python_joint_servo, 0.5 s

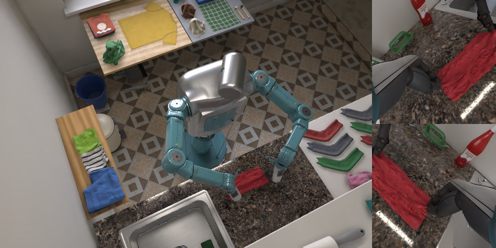R joints 114 31 -118 93 97 -53 54, 520 -113 996, -36 12 -92, 92 17 -34, 0, tips 15 36 125, 21 47 125, 8 48 125. L joints 83 33 -74 93 72 -81 52, 519 107 996, -36 -12 -93, -92 18 34, 0, tips 16 -36 125, 21 -49 125, 6 -47 125. Torso joints 322. Base. Camera 661 -498 2539, -36 18 -92, 40 92 3
right.servo_j([1.996, 0.540, -2.058, 1.621, 1.701, -0.928, 0.940])
right.gripper.move(0.000)
right.move_thumb(0.015, 0.036, 0.125)
right.move_index(0.021, 0.047, 0.125)
right.move_middle(0.008, 0.048, 0.125)
left.servo_j([1.455, 0.574, -1.283, 1.625, 1.263, -1.418, 0.903])
left.gripper.move(0.000)
left.move_thumb(0.016, -0.036, 0.125)
left.move_index(0.021, -0.049, 0.125)
left.move_middle(0.006, -0.047, 0.125)
torso.move(0.322)
base.move(0.000, 0.000, 0.000)

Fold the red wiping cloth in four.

right.servo_j([1.953, 0.453, -2.024, 1.375, 1.773, -0.943, 0.781])
right.move_thumb(0.018, 0.065, 0.112)
right.move_index(0.019, 0.031, 0.116)
right.move_middle(0.005, 0.040, 0.120)
left.servo_j([1.494, 0.478, -1.267, 1.377, 1.261, -1.382, 0.759])
left.move_thumb(0.018, -0.065, 0.112)
left.move_index(0.019, -0.031, 0.116)
left.move_middle(0.005, -0.039, 0.121)
